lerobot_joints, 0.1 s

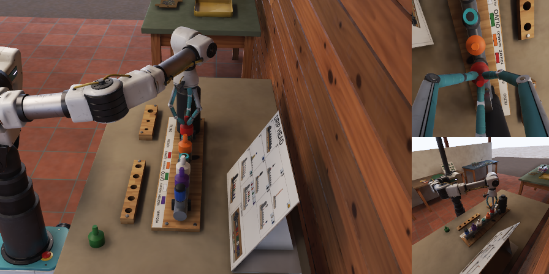R joints 106 9 -90 61 -83 96 93, 629 67 163, 0 0 -100, -75 66 0, 9, tips 0 -11 198, 8 5 198, -10 7 198. Torso joints 264. Base. Camera 694 -1285 1024, 0 83 -56, 100 1 2
{"j1.pos": 105.9, "j2.pos": 9.1, "j3.pos": -89.5, "j4.pos": 60.5, "j5.pos": -83.0, "j6.pos": 96.2, "j7.pos": 93.0, "grip.pos": 5, "thumb_x.pos": 0.0, "thumb_y.pos": -11.1, "thumb_z.pos": 197.7, "index_x.pos": 8.3, "index_y.pos": 5.0, "index_z.pos": 198.2, "middle_x.pos": -9.9, "middle_y.pos": 6.6, "middle_z.pos": 198.3, "t1.pos": 264.0, "forward.pos": 0.0, "left.pos": 0.0, "turn_left.pos": 0.0}

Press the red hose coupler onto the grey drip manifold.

{"j1.pos": 105.1, "j2.pos": 10.0, "j3.pos": -89.1, "j4.pos": 61.1, "j5.pos": -82.5, "j6.pos": 95.5, "j7.pos": 92.8, "grip.pos": 13, "thumb_x.pos": 0.0, "thumb_y.pos": 9.5, "thumb_z.pos": 189.6, "index_x.pos": -19.6, "index_y.pos": -10.1, "index_z.pos": 184.3, "middle_x.pos": 18.1, "middle_y.pos": -13.4, "middle_z.pos": 183.3, "t1.pos": 263.9, "forward.pos": -0.1, "left.pos": 0.1, "turn_left.pos": 0.0}
